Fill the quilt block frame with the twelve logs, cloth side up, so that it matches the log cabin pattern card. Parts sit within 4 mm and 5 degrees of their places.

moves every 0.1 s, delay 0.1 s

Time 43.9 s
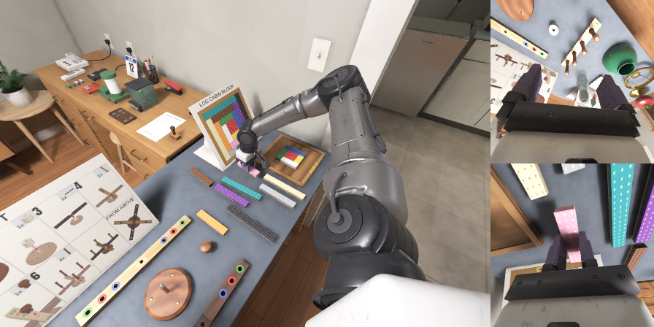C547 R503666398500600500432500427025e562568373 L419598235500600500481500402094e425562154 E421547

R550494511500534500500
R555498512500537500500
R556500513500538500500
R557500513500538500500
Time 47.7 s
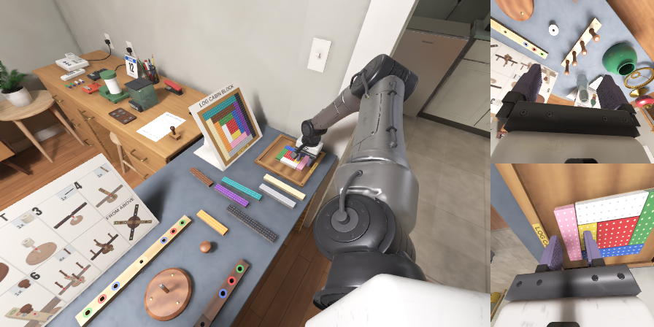C547 R564673412500600500419500559038e578561366 L419598235500600500481500402094e425562154 E421547

R473482480500487500500
R461485472500482500500
R452490464500478500500e491484500
R448494461500475500500e489490502
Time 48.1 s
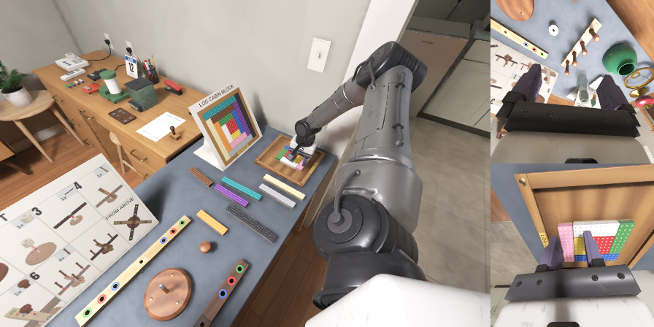C547 R557667407500600500413500549038e577553365 L419598235500600500481500402094e425562154 E421547

R446498459500474500500e486497505
R446500459499474500500e485504507
R446501459499475500500e486510508
R446500459500475500500
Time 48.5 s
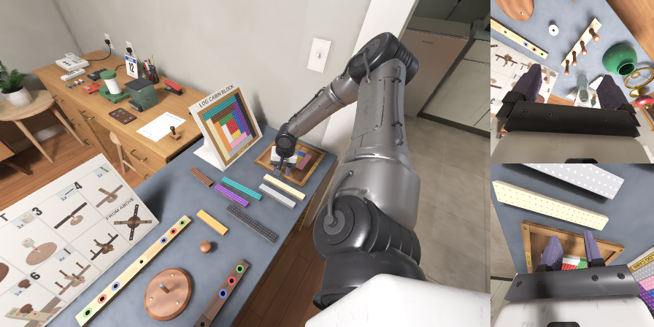C547 R535665390500600500401500516038e572551367 L419598235500600500481500402094e425562154 E421547

R446500459500475501500
R445500460500474501500
R445500460499474500500
R446501460499474500500
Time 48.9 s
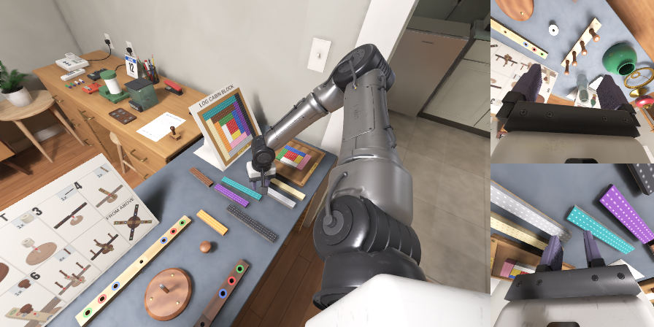C547 R510665372500600500403500475038e566559371 L419599235500600500481500402094e425562154 E421547

R446502459500475500500
R446503459500475500500
R449505461500476500500
R452508464500478500500
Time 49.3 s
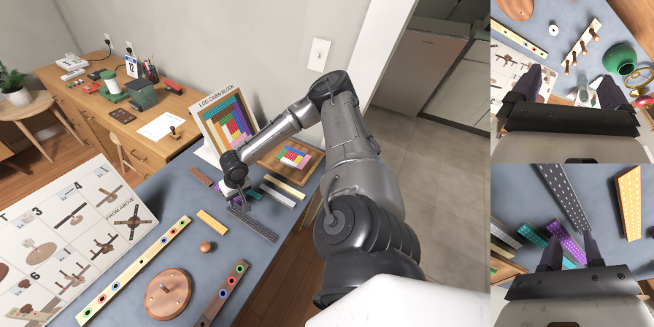C547 R488666355500600500419500442038e554576374 L419598235500600500481500402094e425562154 E421547

R462510471500482500500
R472510479500486500500
R484508488500492500500
R492505495500496500500
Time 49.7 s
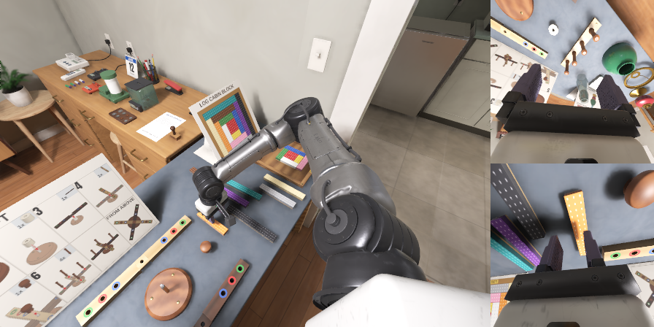C547 R473669343500600500436500423038e541592374 L419598235500600500481500402094e425562154 E421547

hold
R500501499
hold
hold
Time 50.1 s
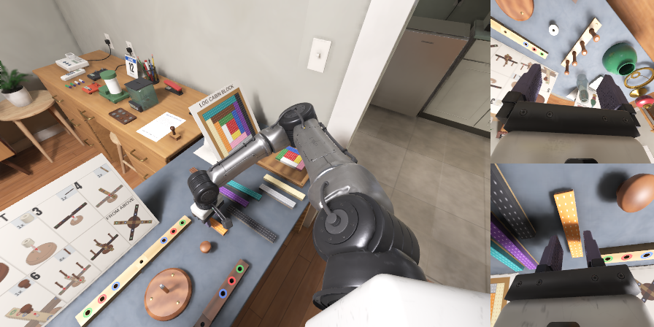C547 R470671341500600500440500420038e538595373 L419598235500600500481500402094e425562154 E421547

R500508500
R501514500
R501514499
R501509500
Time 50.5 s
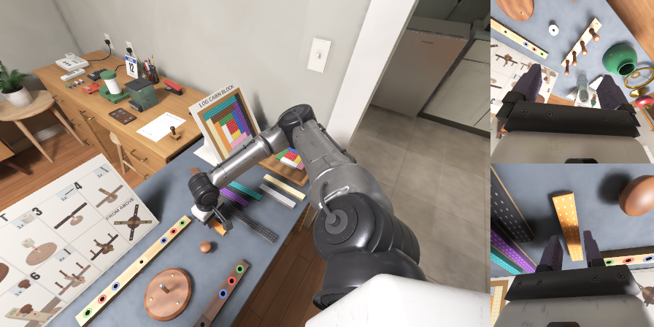C547 R470674341500600500440500420038e538596373 L419598235500600500481500402094e425562154 E421547

hold
hold
hold
R499500500500500501463
hold
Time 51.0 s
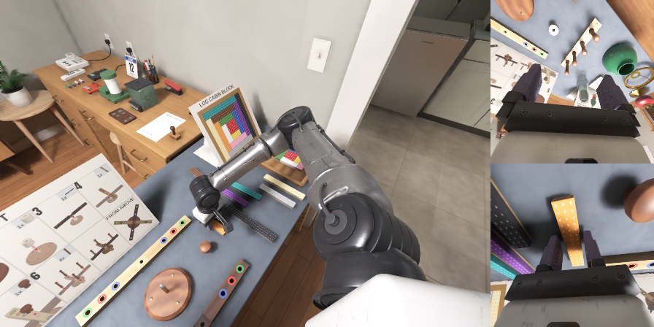C547 R470676341500600500440500420038e538597373 L419598235500600500481500402094e425562154 E421547

R500500500
hold
hold
hold
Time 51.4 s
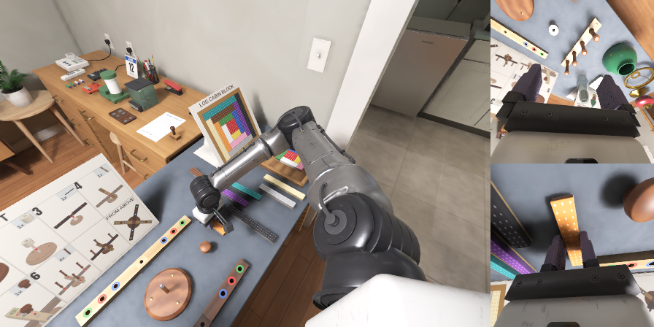C547 R470676341500600500440500420025e538597373 L419598235500600500481500402094e425562154 E421547

hold
hold
R500494500
R500484500
R503475503
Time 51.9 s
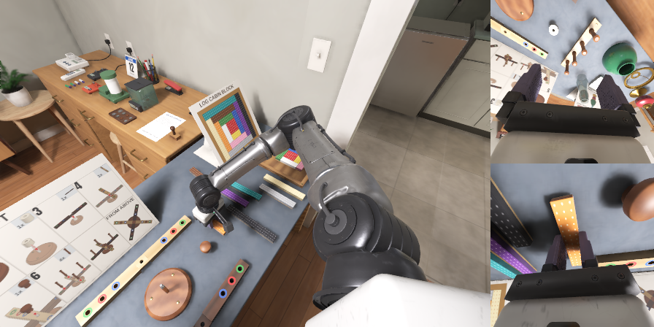C547 R470675341500600500440500420025e538597373 L419598235500600500481500402094e425562154 E421547

R508472508
R518477516
R529484526
R539491534
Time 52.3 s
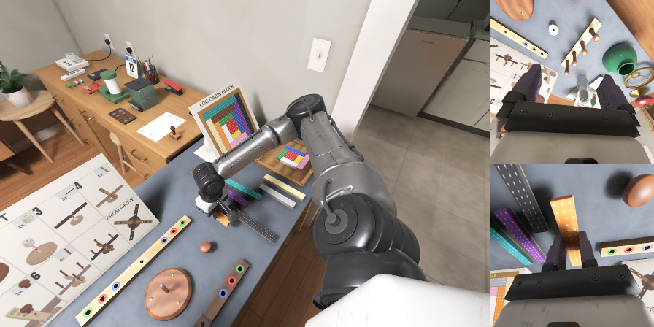C547 R475664345499600500440500420025e543589374 L419598235500600500481500402094e425562154 E421547

R545496539
R547499542
R547500542e530460493
R548500542500500499500e528467491
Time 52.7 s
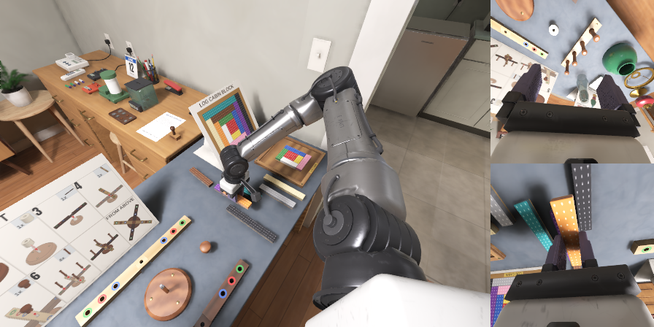C547 R493663361499600500440500420025e557571374 L419598235500600500481500402094e425562154 E421547

R548500542e524469490
R548500543
R548499542
R547500542
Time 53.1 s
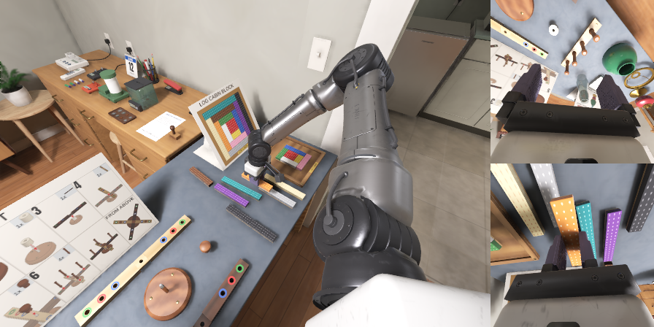C547 R513662379500600500440500420025e566557370 L419598235500600500481500402094e425562154 E421547

R548501542
R547503541
R544506539
R537509534
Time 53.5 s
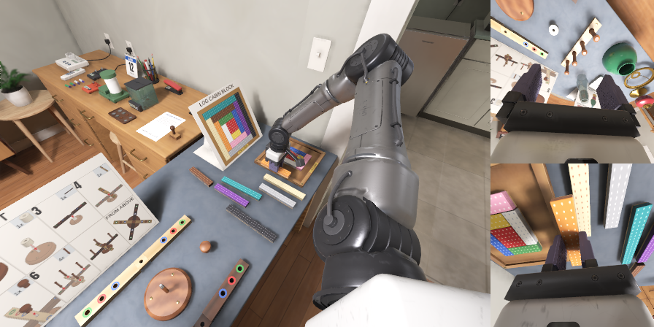C547 R532663396500600500440500420025e571551367 L419598235500600500481500402094e425562154 E421547

R529510526
R520509517
R511507509
R504504504
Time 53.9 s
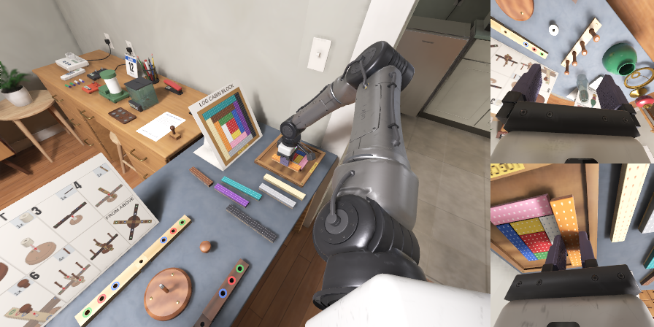C547 R543667406500600500440500420025e573555367 L419598235500600500481500402094e425562154 E421547

hold
hold
hold
R500505500
R501509500
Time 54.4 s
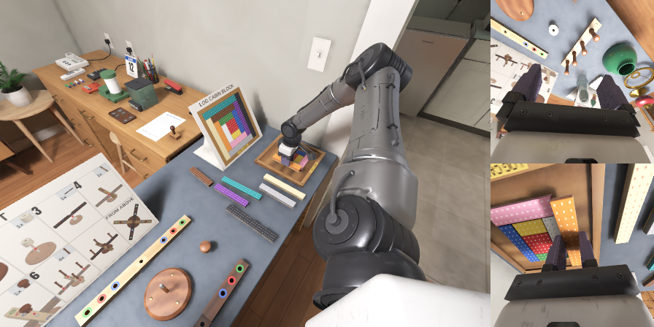C547 R544668406500600500440500420025e573556368 L419598235500600500481500402094e425562154 E421547

R501510500
R501508502
R501507502
R500505500
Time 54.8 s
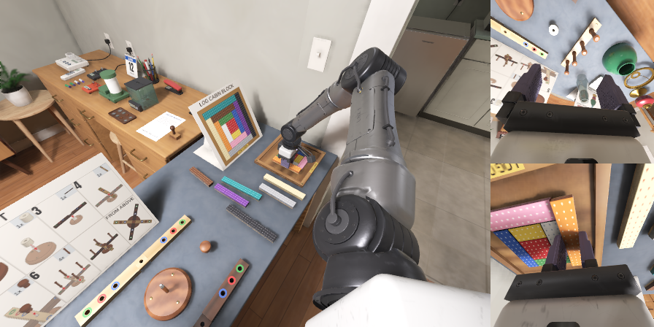C547 R544671407500600500440500420025e572558369 L419598235500600500481500402094e425562154 E421547

R500502500
hold
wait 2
R500500500500500500513
hold
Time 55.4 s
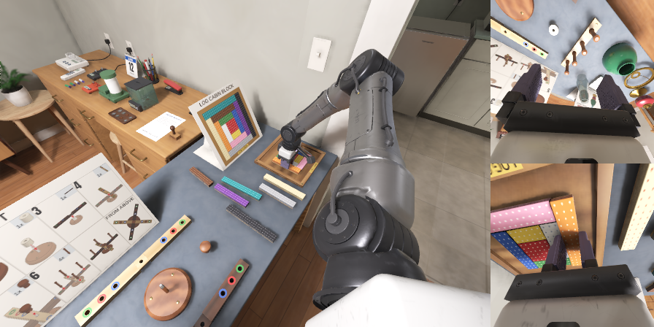C547 R544672407500600500440500420025e571559369 L419598235500600500481500402094e425562154 E421547

hold
hold
hold
hold
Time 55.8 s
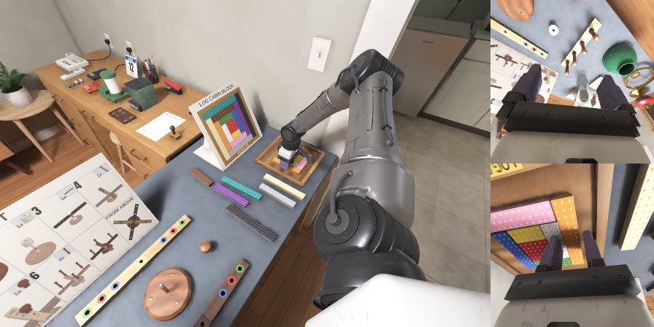C547 R544672407500600500440500420038e571559369 L419598235500600500481500402094e425562154 E421547

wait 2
R493492498
R483485495
R466483491
R451485487500501500500
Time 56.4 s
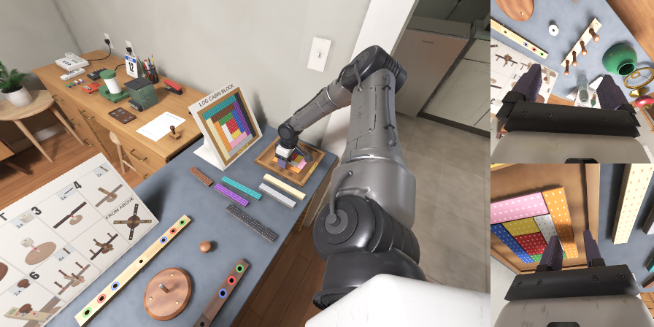C547 R540668406500600500440500420038e571557368 L419598235500600500481500402094e425562154 E421547

R439490484500502501500
R434494483500502500500
R432498483500502500500
R431500484500502500500
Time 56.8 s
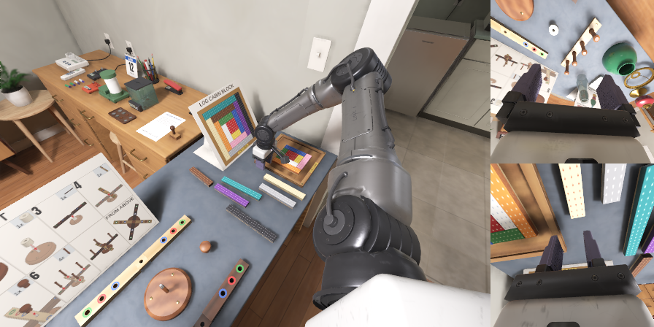C547 R515665399500600500438500421038e566559371 L419598235500600500481500402094e425562154 E421547

R431501485500502501500
R431500486500502500500
R431501488500502500500
R431503490500502500500e459542502
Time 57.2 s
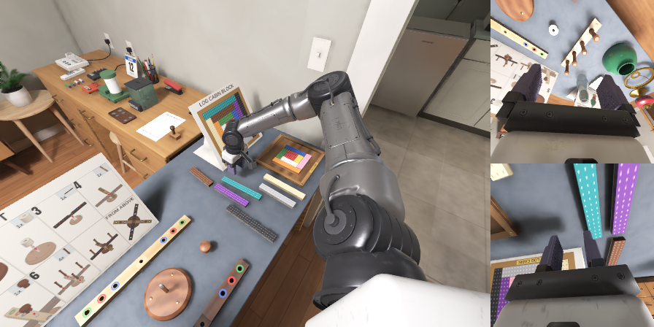C547 R490665394500600500436500423038e555573374 L419598235500600500481500402094e425562154 E421547

R433506494500502501500e452539499
R438507498
R452510503500501500500
R465510506500501500500
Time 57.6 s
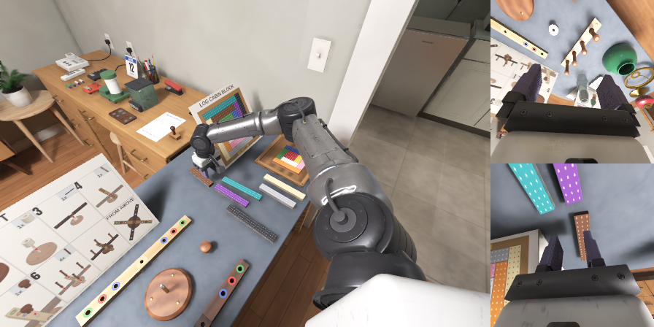C547 R460667391500600500434500425038e537590374 L419598235500600500481500402094e425562154 E421547

R481509507
R491506505
hold
R500501501
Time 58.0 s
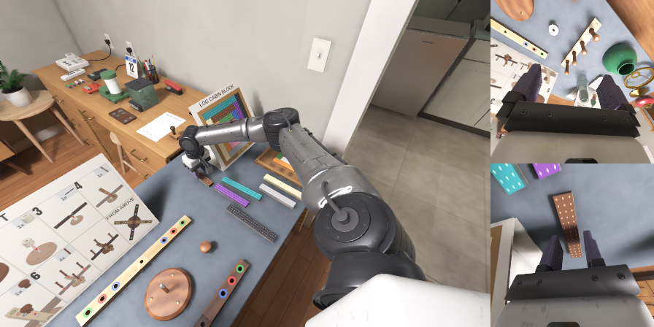C547 R452670393500600499433500425038e526597372 L419598235500600500481500402094e425562154 E421547

hold
hold
R501508500
R501515501
R501515500
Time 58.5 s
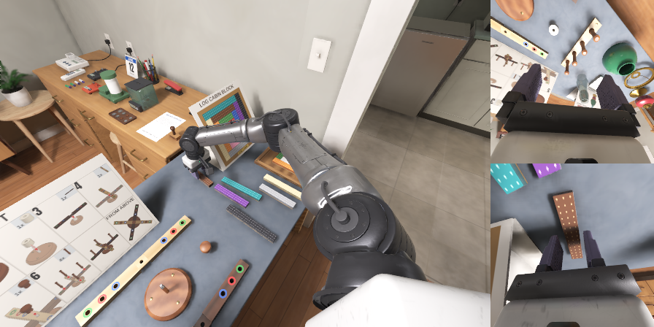C547 R452671393500600500434500425038e526597371 L419598235500600500481500402094e425562154 E421547

R500509500
hold
hold
hold
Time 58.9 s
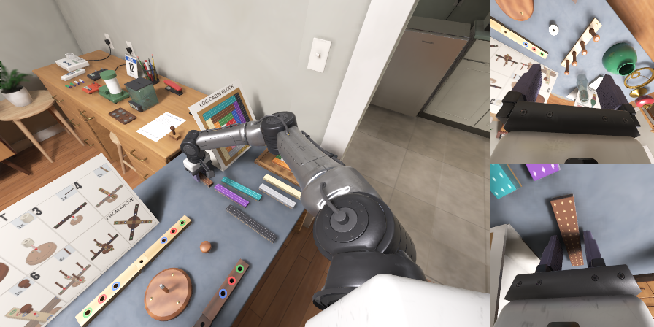C547 R453676393500600500434500425038e525600371 L419598235500600500481500402094e425562154 E421547

R500500500500501500463
hold
R500500500500500500500
hold
hold
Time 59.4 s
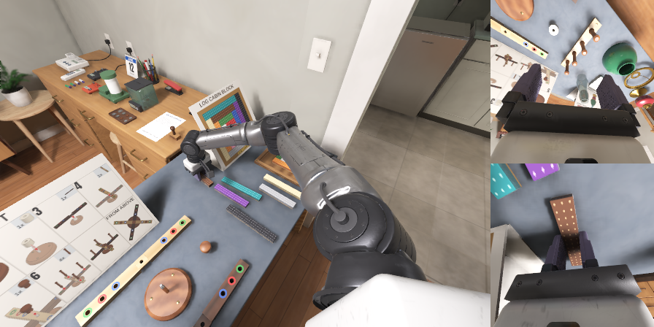C547 R453676393500600500433500426025e525600371 L419598235500600500481500402094e425562154 E421547

hold
R500494500
R500484500
R503475498
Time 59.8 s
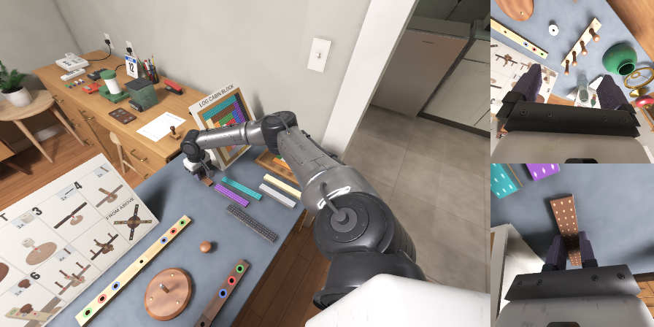C547 R453674393500600500433500426025e525599371 L419598235500600500481500402094e425562154 E421547

R509472494500501500500
R521476488500502500500
R536483481500504500500
R550491480500507500500
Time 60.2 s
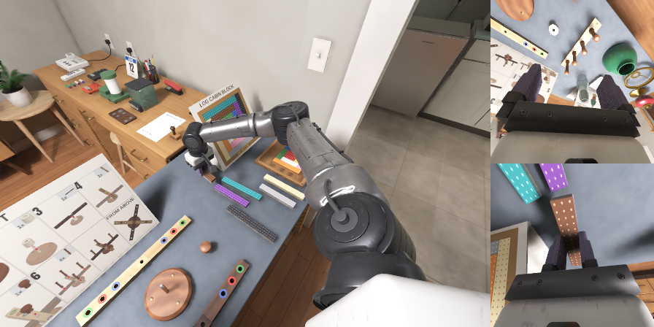C547 R458664390500600501432500427025e532593373 L419598235500600500481500402094e425562154 E421547

R560497485499510500500
R564500495499514500500
R565500507499517499500
R564500517499521499500
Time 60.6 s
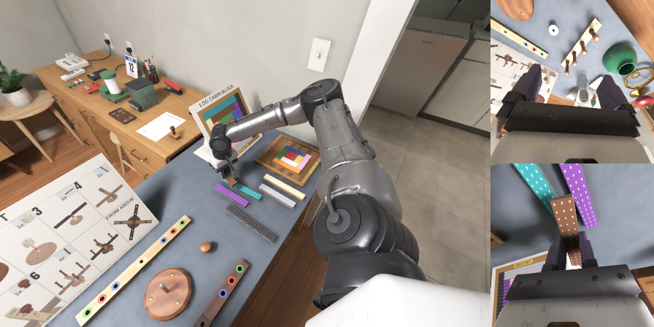C547 R482663385499600501421500439025e551578375 L419598235500600500481500402094e425562154 E421547

R561500527499524500500
R557500534500527500500e523476493
R554500540500530500500
R550500543500534500500
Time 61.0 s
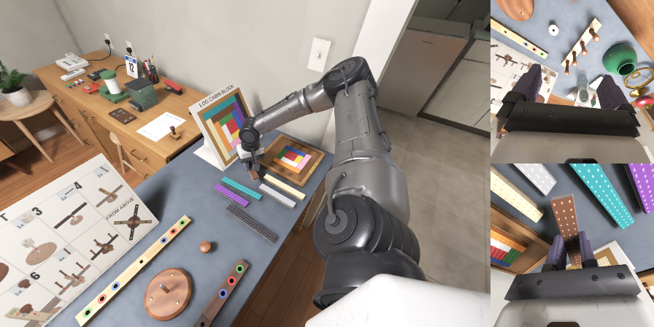C547 R504663395500600500406500465025e563564372 L419598235500600500481500402094e425562154 E421547

R548501547500537500500
R544503548501539500500
R540506548501540500500
R533509541500536499500
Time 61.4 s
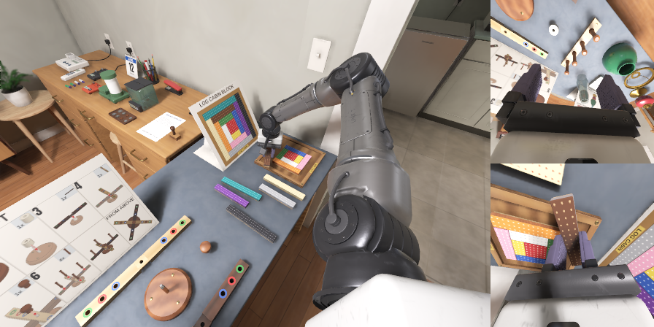C547 R526664416499600500403500523025e566562371 L419598235500600500481500402094e425562154 E421547

R525510533500529499500
R515510521501520500500
R508507512501511500500
R503504505500505500500
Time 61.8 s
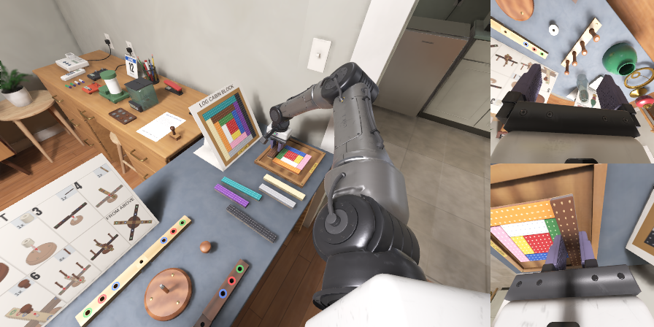C547 R535667428500600500417500556025e563568372 L419598235500600500481500402094e425562154 E421547

hold
R500501500
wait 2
R500505500
R500509500
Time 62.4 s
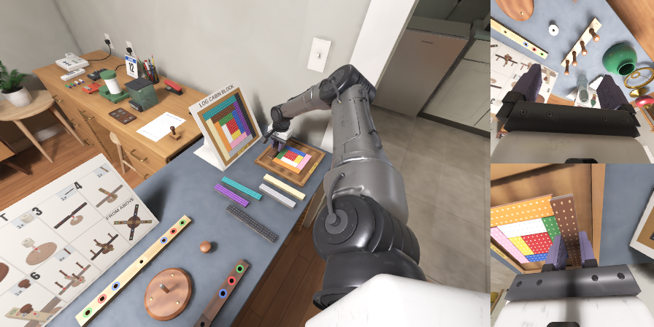C547 R536668429500600500420500559025e562569373 L419598235500600500481500402094e425562154 E421547

R501511499
R502508498
R501506499
R500504500
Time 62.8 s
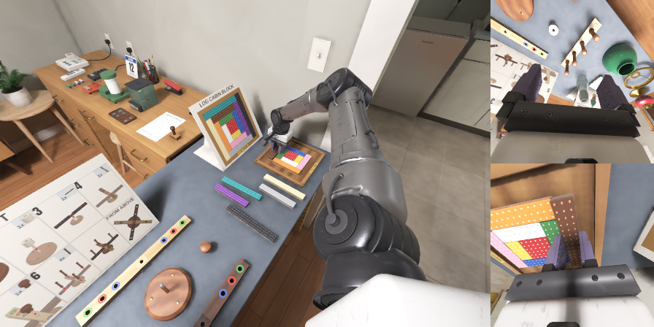C547 R536672429500600500420500559025e561571373 L419598235500600500481500402094e425562154 E421547

R500503500
hold
hold
hold
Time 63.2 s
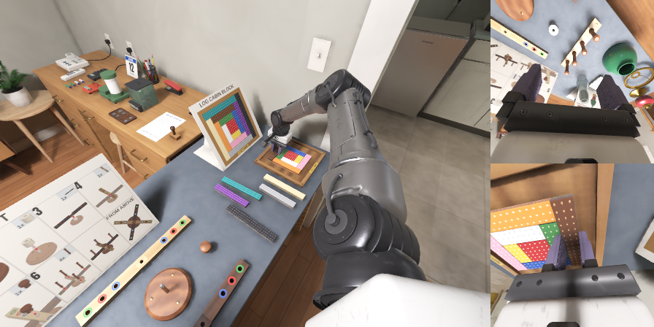C547 R536673429500600500420500559025e561572373 L419598235500600500481500402094e425562154 E421547

R500500500500500500513
hold
hold
hold
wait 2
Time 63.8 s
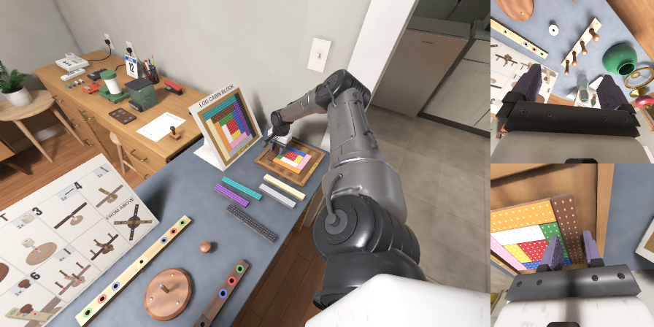C547 R536673429500600500420500559036e560572373 L419598235500600500481500402094e425562154 E421547

hold
hold
R495492494500496500500
R488485487500490500500
R477482475500480500500
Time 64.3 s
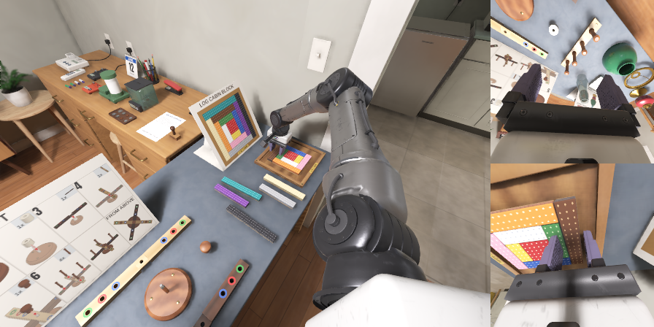C547 R535671427500600500417500556038e561571373 L419598235500600500481500402094e425562154 E421547

R468485463500471500500
R460489453500465500500
R456494449500461500500
R454498448500459500500
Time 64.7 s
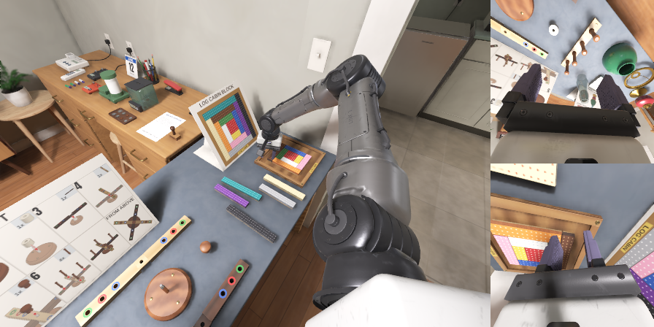C547 R522665411500600501402500518038e565563371 L419598235500600500481500402094e425562154 E421547

R455500448499459500500
R455501447499460500500
R455503448499460500500
R457506450500462500500
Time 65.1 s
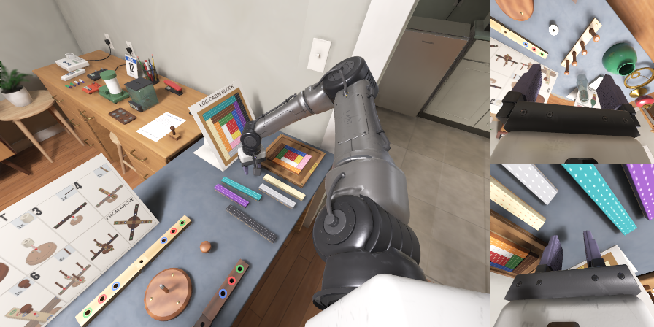C547 R503665390500600500408500460038e563564372 L419598235500600500481500402094e425562154 E421547

R461508455500465500500
R468510463500472500500
R476510473499479500500
R486508484499487500500
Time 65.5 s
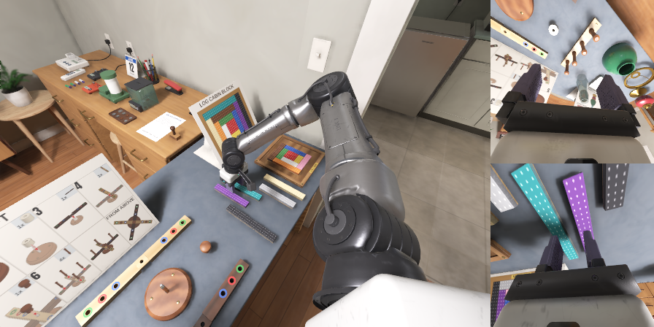C547 R489668374500600501433500426038e555574374 L419598235500600500481500402094e425562154 E421547

R494505492500494500500
R498503497
hold
hold
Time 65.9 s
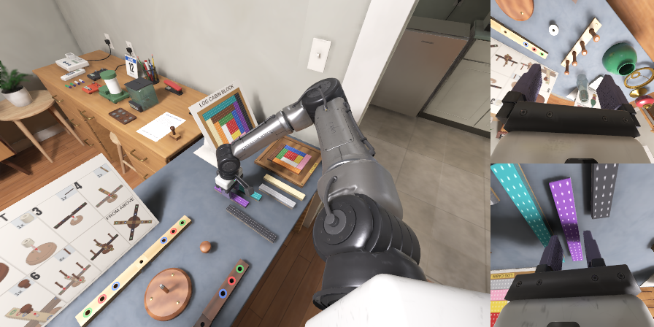C547 R485671370500600500443500418038e552578375 L419598235500600500481500402094e425562154 E421547

hold
R501507500
R501514500
R501515499
R500509500
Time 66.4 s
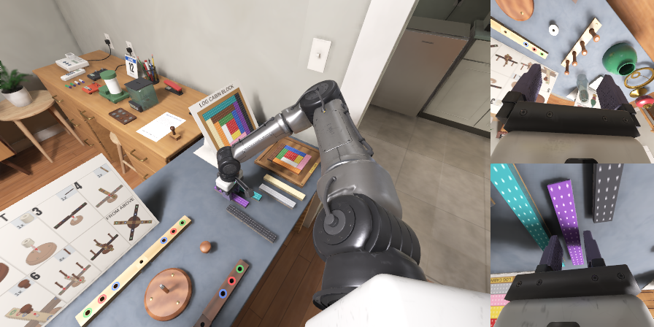C547 R486674369500600500442500418038e552579375 L419598235500600500481500402094e425562154 E421547

R500504501
hold
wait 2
R500500500500500500463
hold
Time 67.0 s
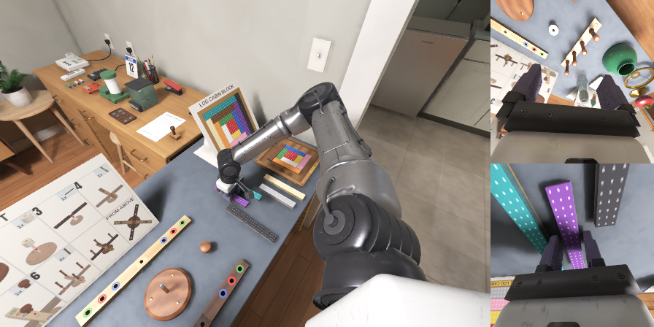C547 R486676370500600500442500418038e551581375 L419598235500600500481500402094e425562154 E421547

hold
hold
hold
hold
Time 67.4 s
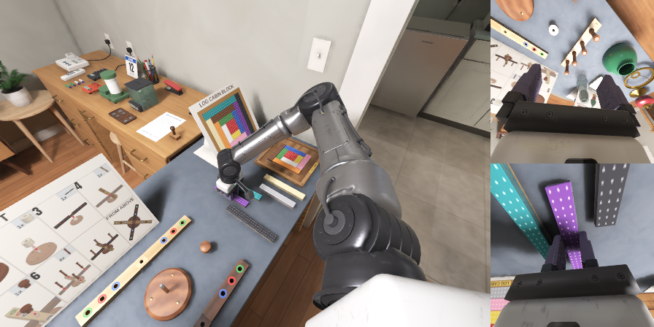C547 R486676370500600500442500418025e551581375 L419598235500600500481500402094e425562154 E421547

R500494500
R500483500
R502475503
R508472508
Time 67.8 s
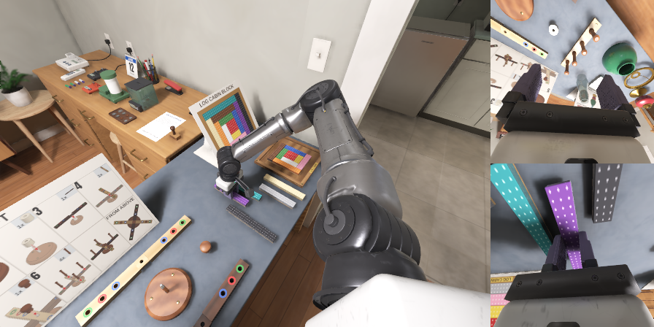C547 R486672370500600500442500418025e552579375 L419598235500600500481500402094e425562154 E421547

R518476515
R530483526e524472495
R540491534499501500500e525473493
R546496540
